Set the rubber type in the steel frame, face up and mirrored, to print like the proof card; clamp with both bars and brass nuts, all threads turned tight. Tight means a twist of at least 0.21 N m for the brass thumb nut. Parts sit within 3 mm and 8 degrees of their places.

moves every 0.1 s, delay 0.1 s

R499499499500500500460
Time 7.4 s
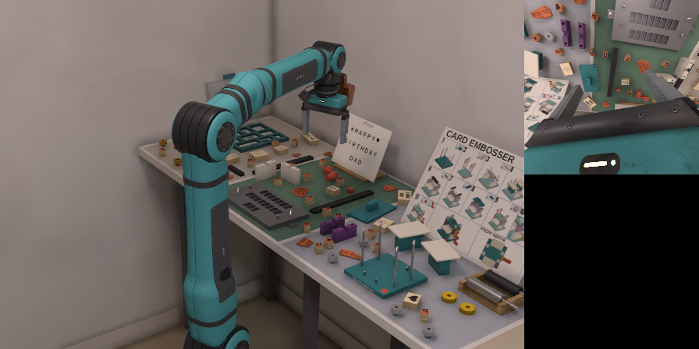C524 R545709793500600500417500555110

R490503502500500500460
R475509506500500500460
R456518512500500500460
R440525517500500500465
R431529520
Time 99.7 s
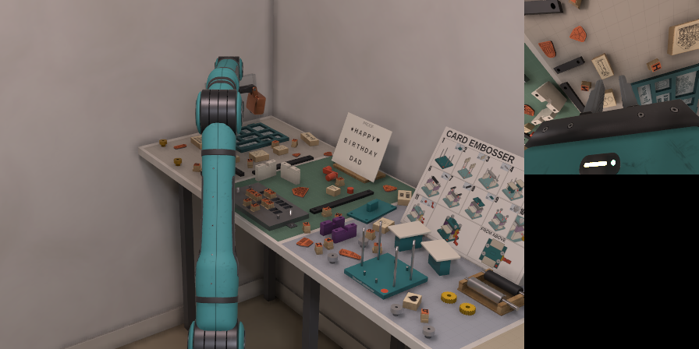C524 R473747893500600499449501586027

R479511559501481500500
R486515540501487500500
R493512521501493500500
hold
hold
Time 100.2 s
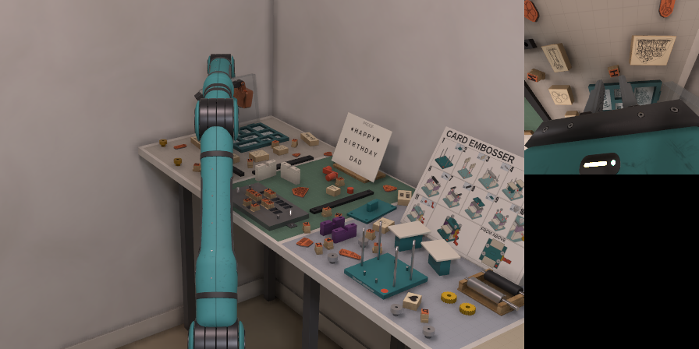C524 R466752912500600500431501572027

hold
hold
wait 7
R500509499
R499519499
R499526499500501500500
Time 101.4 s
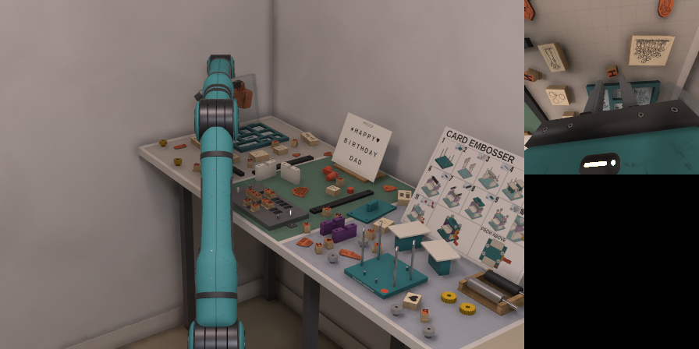C524 R466753913500600500430500572027

R500525499
R500521499
R500516499
R500510499
hold
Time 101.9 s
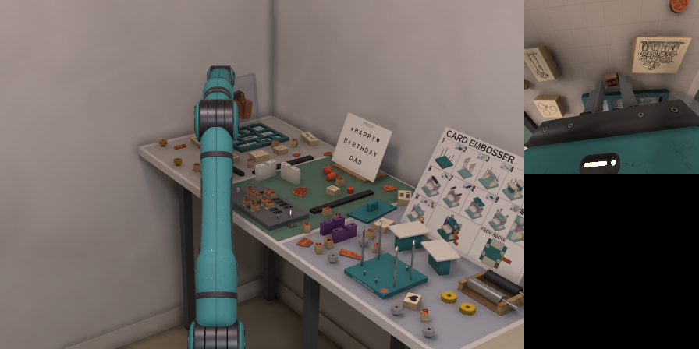C524 R466763913500600500431500572027

hold
hold
hold
R500499499500500500473
hold
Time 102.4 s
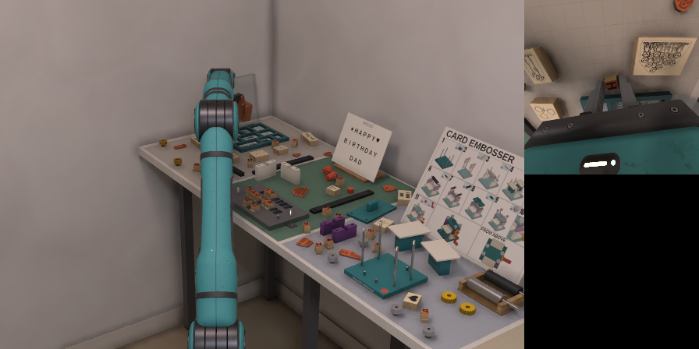C524 R466765913500600500431500572026

hold
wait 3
R500481499
R501464496
R505445485500505500500
R510440470500511500500
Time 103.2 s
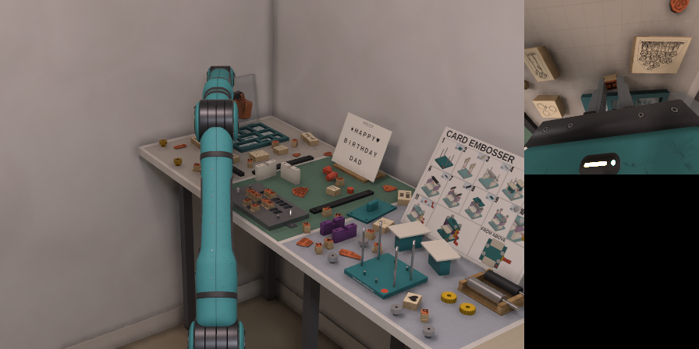C524 R466761913500600500431500572019

R516452450500518500500
R521470434500524500500
R524486423500529500500
R526494419500534500500
R525498417500537500500
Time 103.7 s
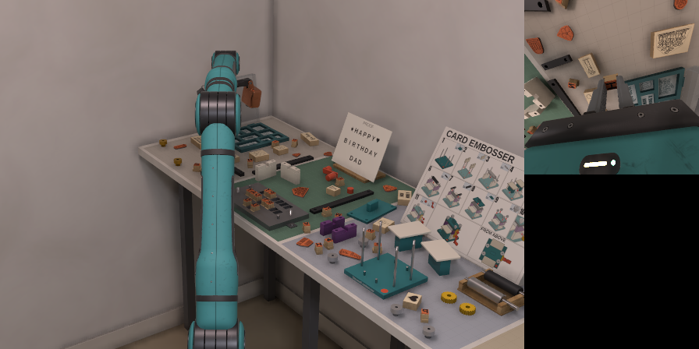C524 R472745894500600500451500587019

R525499417500539500500
R526499417500541500500
R526498417500542500500
R526498417499542500500
R526498417499542500500
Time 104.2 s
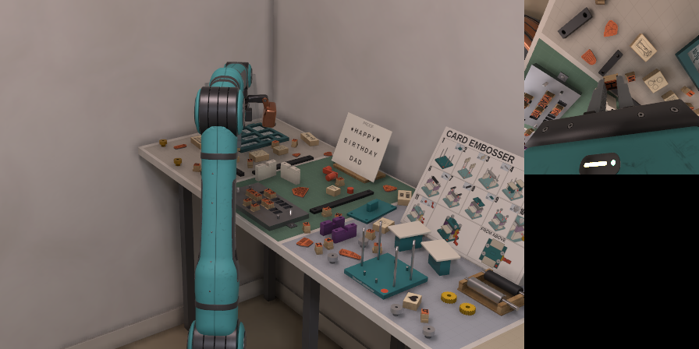C524 R483744861500600501504499600019

R526499417499541500500
R526499417499540499500
R526499417499537499500
R526500418499534500500
R524510423499530500500
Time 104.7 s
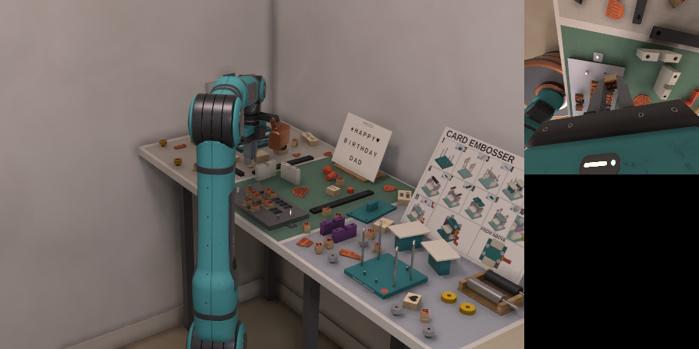C524 R493744828500600501557500582019

R521521432499526500500
R515529451499518499500
R509530471499511499500
R504522487
hold
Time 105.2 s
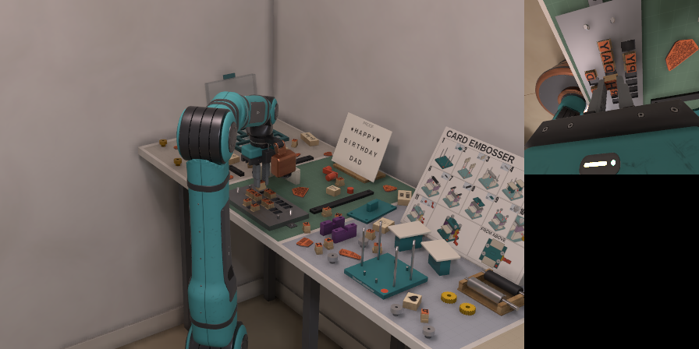C524 R501752804500600500581500559019

hold
hold
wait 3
R500500499
hold
hold
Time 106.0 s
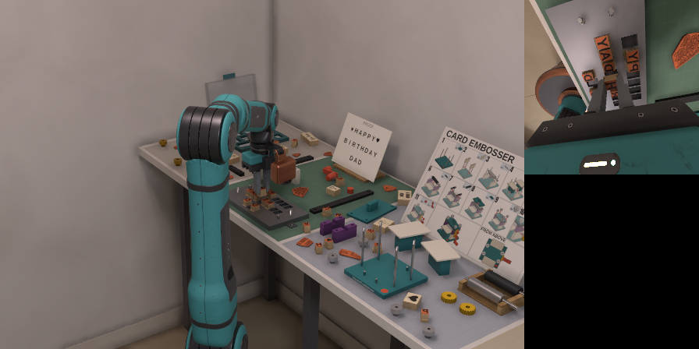C524 R501756803501600499582500557019

hold
R499499500
hold
hold
R500506499
R500512498
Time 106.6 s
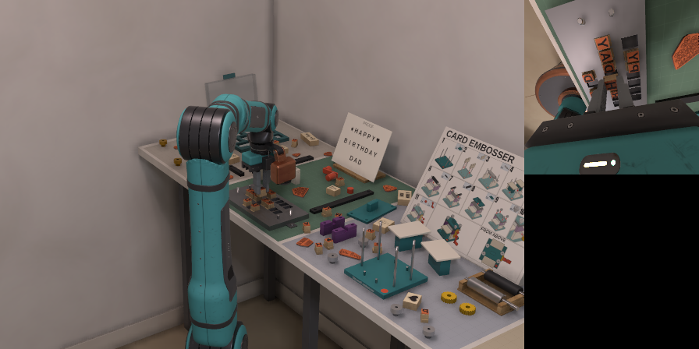C524 R501756803501600499582500557019

R500516498
R500514499
R500512499
R500510499
R500507499
